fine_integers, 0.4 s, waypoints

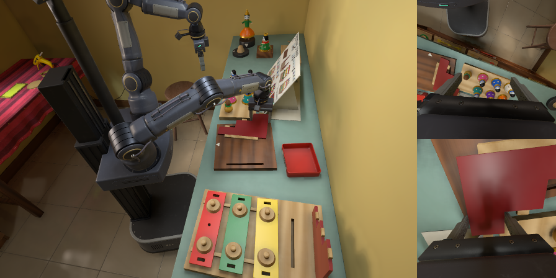R 624 42 835, 2 2 -100, -93 36 -1, 77. L 381 250 1081, 0 0 -100, 0 100 0, 110. Base. Camera 361 -833 1670, -1 69 -72, 99 -11 -12
62394,4210,83504,-17667,25684,55,7734,38081,25009,108121,-6,-31394,66,11000,0,0,0

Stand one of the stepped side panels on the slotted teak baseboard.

61649,2249,87857,-16975,24191,1714,6600,38070,24982,108132,-7,-31399,42,11000,0,1,5
